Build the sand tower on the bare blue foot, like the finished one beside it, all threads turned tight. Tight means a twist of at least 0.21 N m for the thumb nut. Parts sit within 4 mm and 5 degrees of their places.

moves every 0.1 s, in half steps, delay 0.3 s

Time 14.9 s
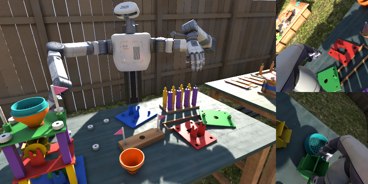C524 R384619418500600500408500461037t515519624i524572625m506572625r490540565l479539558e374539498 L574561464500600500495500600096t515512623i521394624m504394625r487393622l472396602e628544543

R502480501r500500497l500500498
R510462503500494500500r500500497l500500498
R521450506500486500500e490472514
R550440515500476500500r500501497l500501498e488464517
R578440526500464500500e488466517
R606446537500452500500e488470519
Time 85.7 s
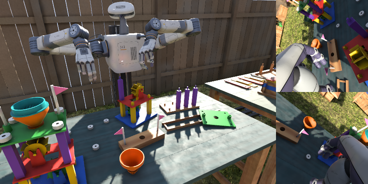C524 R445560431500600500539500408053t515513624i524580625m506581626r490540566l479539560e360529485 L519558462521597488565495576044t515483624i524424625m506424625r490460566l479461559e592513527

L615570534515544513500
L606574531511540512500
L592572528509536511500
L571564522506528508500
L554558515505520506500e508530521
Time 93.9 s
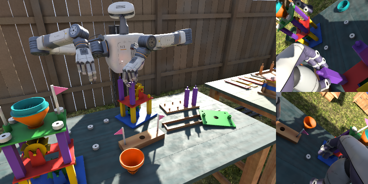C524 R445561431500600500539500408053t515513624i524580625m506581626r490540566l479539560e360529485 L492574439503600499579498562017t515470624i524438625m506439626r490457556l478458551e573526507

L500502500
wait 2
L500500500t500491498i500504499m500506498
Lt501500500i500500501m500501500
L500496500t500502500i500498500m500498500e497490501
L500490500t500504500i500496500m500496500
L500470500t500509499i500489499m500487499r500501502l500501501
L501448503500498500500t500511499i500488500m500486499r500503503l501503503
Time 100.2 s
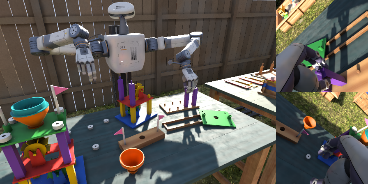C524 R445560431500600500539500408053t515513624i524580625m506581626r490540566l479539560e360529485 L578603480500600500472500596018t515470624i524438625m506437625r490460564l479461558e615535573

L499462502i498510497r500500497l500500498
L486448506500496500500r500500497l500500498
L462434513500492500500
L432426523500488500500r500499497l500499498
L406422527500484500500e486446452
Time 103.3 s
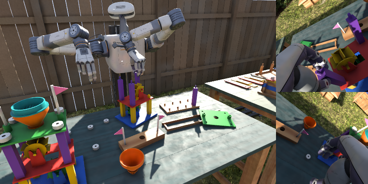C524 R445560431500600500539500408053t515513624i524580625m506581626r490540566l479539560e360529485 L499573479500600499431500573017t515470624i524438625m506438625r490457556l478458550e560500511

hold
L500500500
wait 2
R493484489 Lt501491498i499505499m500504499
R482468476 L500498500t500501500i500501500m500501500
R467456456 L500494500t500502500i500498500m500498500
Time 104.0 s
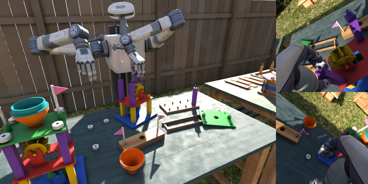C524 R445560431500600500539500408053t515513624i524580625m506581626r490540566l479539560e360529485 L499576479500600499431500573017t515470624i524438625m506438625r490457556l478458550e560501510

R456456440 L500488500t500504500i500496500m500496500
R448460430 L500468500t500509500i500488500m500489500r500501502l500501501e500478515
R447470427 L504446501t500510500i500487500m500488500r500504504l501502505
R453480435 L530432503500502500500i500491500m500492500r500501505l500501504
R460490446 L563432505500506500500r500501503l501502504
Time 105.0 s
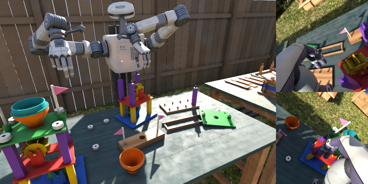C524 R429549409500600501539500408053t515513624i524580625m506581626r490540566l479539560e361527483 L510561480500600499434501575044t515482625i524424626m506425625r490459561l478461556e572496521

L642532508501518498500r500501501e603568626
L639536510500518500500r500501501e588580630
L642540508500520500500e570582633
L641546510500520500500
L637552509501518498500
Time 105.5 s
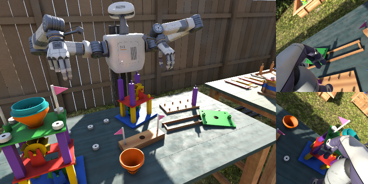C524 R428550408500600500539500408053t515513624i524580625m506581626r490540566l479539560e361528484 L545565482500600499446500584044t515483625i524424626m506425625r490459565l478461559e603509548

L627558508501516498500
L615560506501514498500
L592560506498510499500
L572556505498508499500
L543548503500506500500
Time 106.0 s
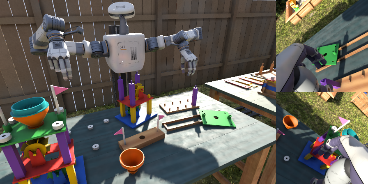C524 R428550408500600500539500408053t515513624i524580625m506581626r490540566l479539560e361528484 L579576484500600500460500592044t515483625i524424626m506425625r490460566l478461559e615529577

L523538501500504500500
L506522500
hold
L500500500
L500500500
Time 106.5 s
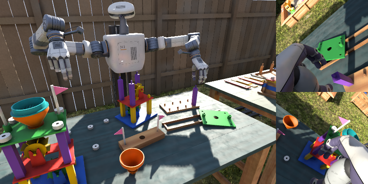C524 R428550408500600500539500408053t515513624i524580625m506581626r490540566l479539560e361528484 L594589485499600500466500594044t515483625i524424626m506425625r490460566l478461559e615536587

hold
L494500498500502500500
L489500496501508498500
L486512498501512498500e500496494
L490532499e500498494
L496548501500504500500
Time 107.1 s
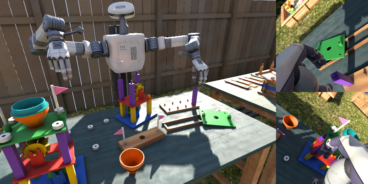C524 R428550408500600500539500408053t515513624i524580625m506581626r490540566l479539560e361528484 L594590485500600500467500594044t515483625i524424626m506425625r490460566l478461559e615537587

L498554499
L500548500
L500536500
L500520500
hold
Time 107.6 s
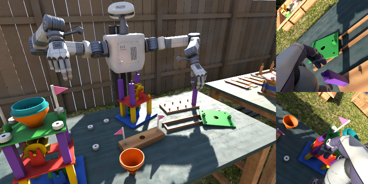C524 R428550408500600500539500408053t515513624i524580625m506581626r490540566l479539560e361528484 L592599485500600500472500596044t515483625i524424626m506425625r490460566l478461559e616537585

hold
hold
L500502500t500494500i500506500m500505500
hold
Li500507500m500505500
Lt500495500i500507500m500505500
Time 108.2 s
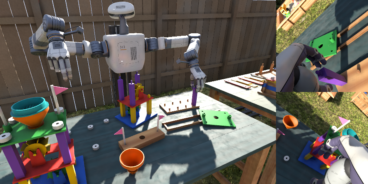C524 R428550408500600500539500408053t515513624i524580625m506581626r490540566l479539560e361528484 L592603485500600500472500596044t515483625i524424626m506425625r490460566l478461559e616538585

Lt500495500i500507500m500505500
Lt500495500i500507500m500505500
Lt500495500i500507500m500505500
Lt500495500i500507500m500505500
Lt500499500i500502499m500505500
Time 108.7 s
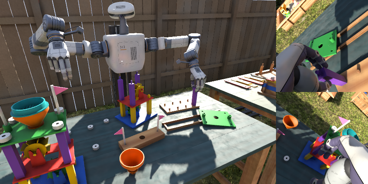C524 R428550408500600500539500408053t515513624i524580625m506581626r490540566l479539560e361528484 L592603485500600500472500596025t515474625i524435626m506433625r490460566l478461559e616538585

Lt501497499i499504499m500501500
Lt501489497i499507498m500503498r500500499l501500499
Lt502482495i498510497m499505497r500500497l501500497
Lt502478493i498512496m499508496
L500496500r500500497l501500497
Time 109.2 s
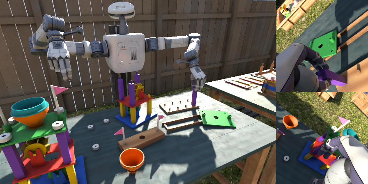C524 R428550408500600500539500408053t515513624i524580625m506581626r490540566l479539560e361528484 L592603485501600500472500596020t514473625i524440626m507438626r490460566l478461559e616538585

L500486500r500500497l501500497
L500472500m500508497
L500462500t503480494r500500497l500500498
L487448496500496500500r500500497l500500498
L464434489500492500500
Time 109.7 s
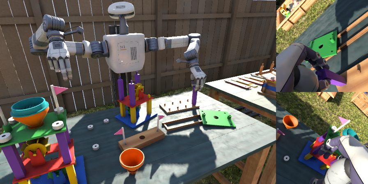C524 R428550407500600500539500408053t515513624i524580625m506581626r490540566l479539560e361528484 L592602485500600500472500596017t514471624i525440626m506438625r490460561l479461555e616538585

L433422479500488500500e498460447
L406420471500484500500r499499498l500499499e494446419
L389422468500480500500e484434395
L377428464502478501500e473430377
L373436463502476501500t504480494r500498499l500499499e456426365
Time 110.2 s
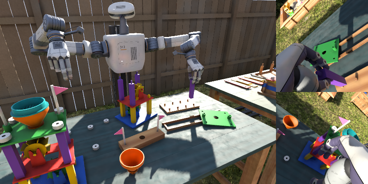C524 R428550408500600500539500408053t515513624i524580625m506581626r490540566l479539560e361528484 L584587482500600500466500594017t514471624i525441626m506438625r491460558l479461553e615534581

L370442460500474500500e437424359
L368446461500474500500e419426362
L364450460500474500500e405430368
L366460461499476502500e394444377
L371472462499480502500e389458390
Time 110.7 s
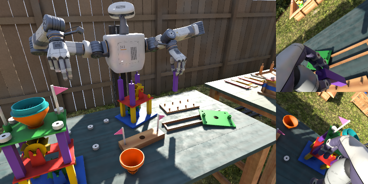C524 R428550407500600500539500408053t515513624i524580625m506581626r490540566l479539560e361528484 L554571473500600500448500586017t514471624i525440626m506438625r490458556l478459551e607517552

L387486467500484500500e398472410
L404500472500488500500e409484428
L431514479500492500500
L458524487499494502500
L481524494
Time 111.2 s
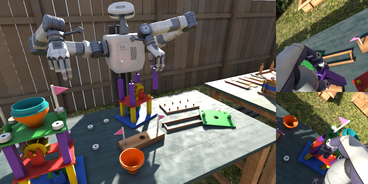C524 R428550407500600500539500408053t515513624i524580625m506581626r490540566l479539560e361528484 L524563464500600500434500575017t515471624i525440626m506438625r490458556l478459551e583504523

hold
hold
L500500500500500500500
L500500500
hold
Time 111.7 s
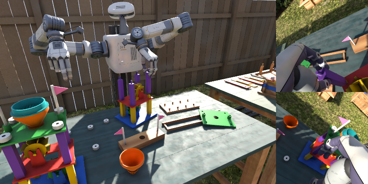C524 R428550407500600500539500408053t515513624i524580625m506581626r490540566l479539560e361528484 L516568462500600500431500573017t515471624i525440626m506438625r490458556l478459551e573505515

L503500499500494500500
L503502497498490499500
L501516498
L501530498499496497500
L500534500
L500526500
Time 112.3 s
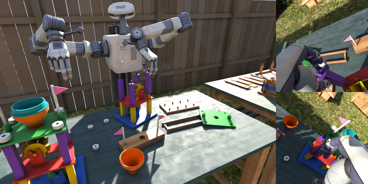C524 R428550408500600500539500408053t515513624i524580625m506581626r490540566l479539560e361528484 L516568462500600499428501570017t515471624i525440626m506438625r490458556l478459551e572505515

L500520500
L500514500
L500510500
L500506500
hold
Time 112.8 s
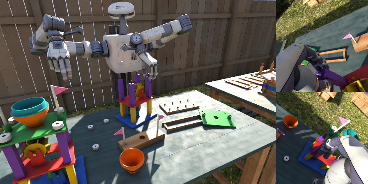C524 R428550408500600500539500408053t515513624i524580625m506581626r490540566l479539560e361528484 L516574462501600499428502569017t515471624i525440626m506438625r490458556l478459551e572508512

hold
L500500500
hold
Li497512496r500499499l500499500
Lt502489498i498506498m500504499
L500498500t500501500i501500500m500501500r500501500l500501500
L500496500t500502500i501498500m500498500r500501500l500501500
L500494500t500504500i500496500m500496500
L500480500t500509499i500487499m500489499r500501502l501500501
L500456500t501520499i499480499m500478500r500501504l501501505e500474513
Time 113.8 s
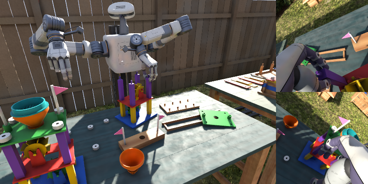C524 R428550408500600500539500408053t515513624i524580625m506581626r490540566l479539560e361528484 L516575462501600499428502569019t514472625i524440626m507438625r490457556l478458551e572509512

L515438498500502500500t501517500i499479499l500500504e513466527
L543432497500506500500t500510500r500501506l500501503
L580452491502514501500l500500502
L614488483502522501500r500500504
L634526474502530501500r500500502l500500502
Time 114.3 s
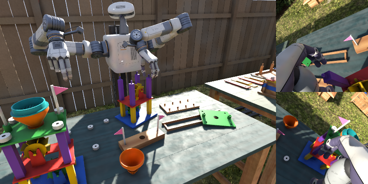C524 R428550407500600500539500408053t515513624i524580625m506581626r490540566l479539560e361528484 L517568461501600499428502569056t515490624i524420626m507418625r490459560l478460555e572505514

R503500499499500502500 L637546471500534500500r500500502e602556577
L633554468500538500500l500500502e592560581
L630560467498540499500e577562576
L626566464500542500500l501501502e563564568
R500500500 L623570461500542500500e548564555
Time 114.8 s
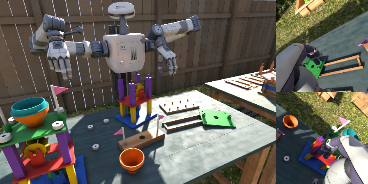C524 R428550407500600500539500408053t515513624i524580625m506581626r490540566l479539560e361528484 L543567457500600500443500582064t515492624i524414625m507414625r490460565l478460557e593511530

L622572458500542500500e535558542
L617576459498542499500
L614580456498540499500
L610584455498538499500
L605586453500534500500
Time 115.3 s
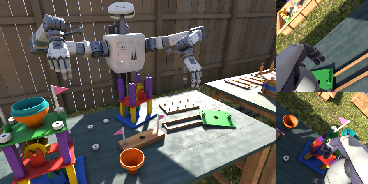C524 R428550407500600500539500408053t515513624i524580625m506581626r490540566l479539560e361528483 L573582448500600500474500597064t515492624i524414625m507414625r490460566l479461560e607526545

L596586454500530500500
L577580461497522501500
L560574468498516499500
L540562479
L521548486e485526474
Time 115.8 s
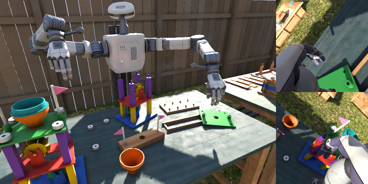C524 R428550407500600500539500408053t515513624i524580625m506581626r490540566l479539560e361528483 L600602438500600501504499600064t515492624i524414625m507414625r490460566l479461560e608540542

L508532494
hold
L500506500
hold
hold
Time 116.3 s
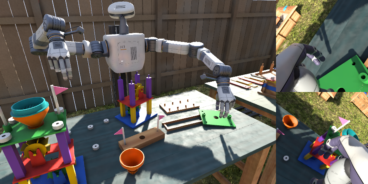C524 R428550407500600500539500408053t515513624i524580625m506581626r490540566l479539560e361528483 L609616433500600500511500599064t515492624i524414625m507414625r490460566l479461560e604550536

L500516500500502500500
L500536500
L500550500
L500548500
L500536500
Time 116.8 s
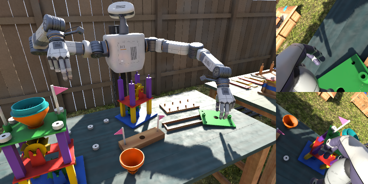C524 R428550408500600500539500408053t515513624i524580625m506581626r490540566l479539560e361528483 L610619433500600500512500599064t515492624i524414625m507414625r490460566l479461560e604551536

L499524502
L498512506
L497504510
L495500517
L493500523
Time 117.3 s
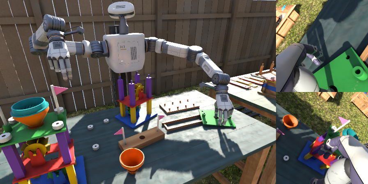C524 R428550407500600500539500408053t515513624i524580625m506581626r490540566l479539560e361528483 L609628433500600500512500599064t515492624i524414625m507414625r490460566l479461560e602557534

L491500529
L491500529e517486526
L492500525e514486521
L494502519
L498502506
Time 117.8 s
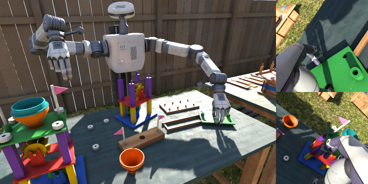C524 R428550407500600500539500408053t515513624i524580625m506581626r490540566l479539560e361528483 L608628438500600500512500599063t515492624i524414625m507414625r490460566l479461560e605556539

L502502492
hold
hold
hold
hold
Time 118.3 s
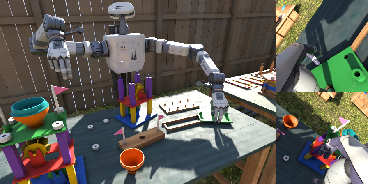C524 R428550408500600500539500408053t515513624i524580625m506581626r490540566l479539560e361528483 L607629440500600500512500599063t515492624i524414625m507414625r490460566l479461560e607554541

L503502499499506502500
L505506497499510502500
L505508497
L503508497
hold
hold
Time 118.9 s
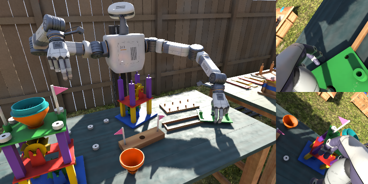C524 R428550407500600500539500408053t515513624i524580625m506581626r490540566l479539560e361528483 L608629440499600500515500599063t515492624i524414625m507414625r490460566l479461560e606556541

L500498500
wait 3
L500502500t500495500i500506500m500505500
hold
Lt500495500i500506500m500505500
Lt500496500i500505500m500505500
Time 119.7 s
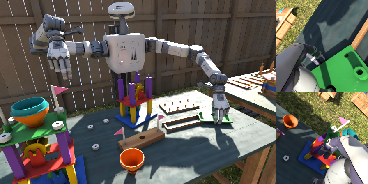C524 R428550407500600500539500408053t515513624i524580625m506581626r490540566l479539560e361528483 L608630439499600500517501599063t515492624i524414625m507414625r490460566l479461560e606557540

Lt500496500i500505500m500505500
Lt500501500i500500501m500505500
Lt501496500i500502500m500502500
Lt501485498i499506499m500505498r500499498l500499498
Lt502475496i499512498m499510497r500500497l501500497
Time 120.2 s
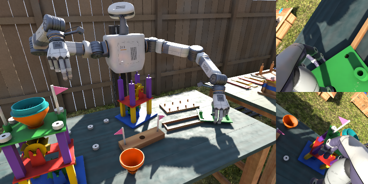C524 R428550407500600500539500408053t515513624i524580625m506581626r490540566l479539560e361528483 L608630439499600500516501599051t515487624i524422625m507422625r490460566l479461560e606557540

L500496500t502473495i499512498m499511497l501500497
L500486500t502473495i499514498m499513497r500500497l501500497
L496468499t502473494r500500497
L491450495500496500500l500500498
L474432490503492499500r500500497l500500498e504452499
L453416483503486499500e502434494
L427404479500480500500r499499497l500499498
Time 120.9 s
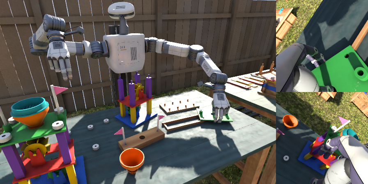C524 R428550407500600500539500408053t515513624i524580625m506581626r490540566l479539560e361528483 L608628439499600499516501599047t515485625i524423625m506423625r491460562l479461556e606556541

L407400477500474500500
L397400481502470501500
L391400481502468501500t501474494r500499499l500499499
L389402487500466500500e469426465
L385404492500464500500
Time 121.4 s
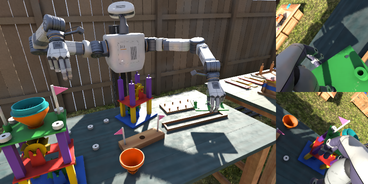C524 R428550407500600500539500408053t515513624i524580625m506581626r490540566l479539560e361528484 L595608435500600500504500600047t515485624i524423626m506423625r490459558l479460553e607541539

L383408499500462500500r500499499l500499499
L379410505501462503500
L380414509501464503500e438434451
L378416515502464501500e429430453
L376420520500464500500e422432455
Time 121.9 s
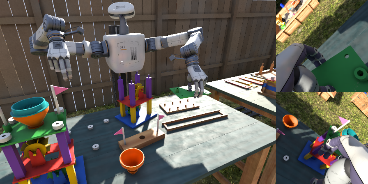C524 R428550407500600500539500408053t515513624i524580625m506581626r490540566l479539560e361528483 L568584433500600500475500597047t514485624i524423626m506423625r490458557l478459552e599524531

L374424528500466500500e417438458
L376432535502468501500e413442463
L374440543502470501500e408446465
L374454549502474501500e409454470
L378472556500480500500e415464476
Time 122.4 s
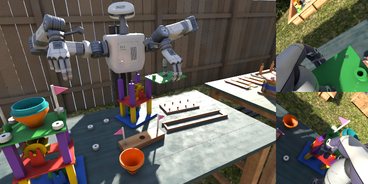C524 R428550407500600500539500408053t515513624i524580625m506581626r490540566l479539560e361528483 L538565437500600499447501585047t514485624i524423626m506423625r490458556l478458551e582509520

L397498554500488500500e431480479
L423528545502494501500e451496481
L453544529
L478548516
L494534506
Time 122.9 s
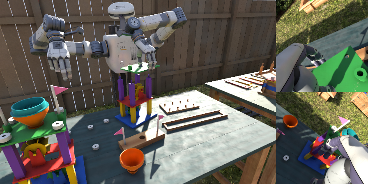C524 R428550407500600500539500408053t515513624i524580625m506581626r490540566l479539560e361528483 L509555449500600499432501573047t514485624i524423626m506423625r490458556l478458551e561498513

L499518502
hold
hold
hold
L501498498499500502500
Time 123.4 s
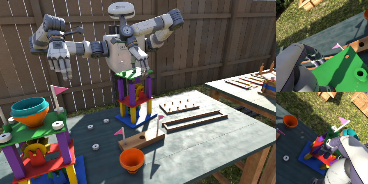C524 R428550407500600500539500408053t515513624i524580625m506581626r490540566l479539560e361528483 L502564453500600500431500572047t514485624i524423626m506423625r490458556l478458551e557501510

L503500497
L505502497497498501500
L503508499
L500510500
L500512500
L500512500
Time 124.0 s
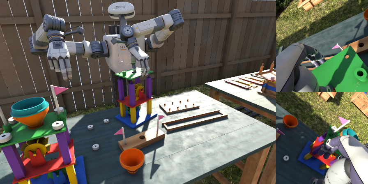C524 R428550407500600500539500408053t515513624i524580625m506581626r490540566l479539560e361528483 L503564452499600499431500572047t514485624i524423626m506423625r490458556l478458551e558501510

L500512500
L500512500
L500512500
L500512500
L500512500
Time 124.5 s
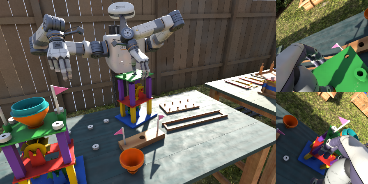C524 R428550407500600500539500408053t515513624i524580625m506581626r490540566l479539560e361528483 L503567452499600499430500572047t514485624i524423626m506423625r490458556l478458551e558502509

L500512500
L500510500
L500508500
hold
hold
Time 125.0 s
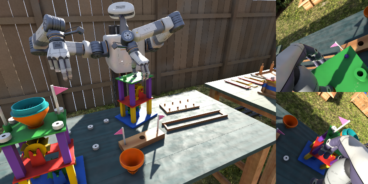C524 R428550407500600500539500408053t515513624i524580625m506581626r490540566l479539560e361528483 L503571452499600499430500572047t514485624i524423626m506423625r490458556l478458551e558504508

hold
Ri500501500
Rt500496501i499506501m499491496
Rt500487501i496515501m499474483
Rt500480500i495518500m500466463
Rt500480498i494517498m501475457
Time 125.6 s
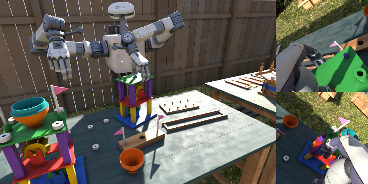C524 R428550407500600500539500408053t515513624i524581625m506580626r490540566l479539560e361528483 L503572452499600499430500572047t514485624i524423626m506423625r490458556l478458551e558504508

Ri495511497m501489469
hold
Rm500499495
hold
R503504505500496500500t500508501i500485502 Lt501484497i499509498m500508498r500499500
